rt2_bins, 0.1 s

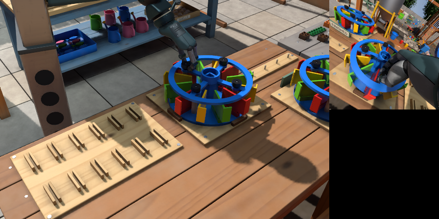R 328 -347 106, 21 6 -98, 30 -95 1, 13, tips 13 32 123, 19 55 123, 4 66 125. Base. Camera -56 -1188 680, 26 72 -64, 94 -34 0

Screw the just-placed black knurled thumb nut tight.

0 128 127 128 129 127 126 255 128 129 128 128 127 128 128 127 128 128 128 128
